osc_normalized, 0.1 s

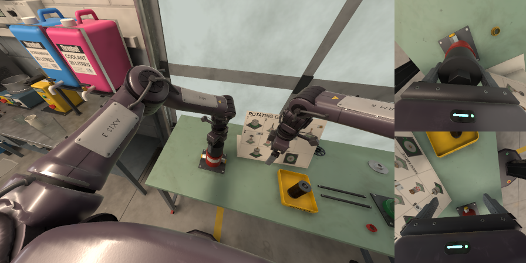R 537 -224 1103, 0 0 -100, -96 28 0, 110. L 567 26 1030, 0 0 -100, 86 -50 0, 86. Base. Camera 133 17 1609, 65 17 -74, 25 -97 0

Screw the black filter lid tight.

[0.000, 0.000, 0.000, 0.000, 0.000, 0.000, -1.00, 0.000, 0.000, 0.000, 0.003, 0.000, -0.355, -0.38, 0.000, 0.000, 0.000]
